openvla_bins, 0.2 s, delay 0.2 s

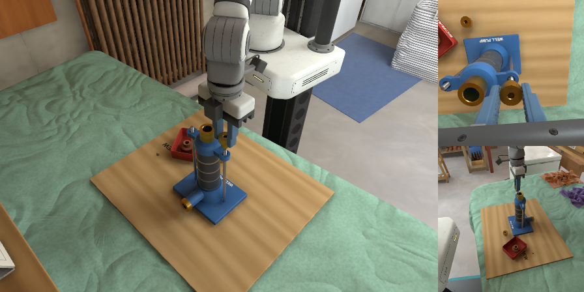R 13 -20 698, 0 71 71, 72 49 -49, 28. Camera 1538, 0 -70 -71

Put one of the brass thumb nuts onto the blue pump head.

128 132 132 128 128 128 0
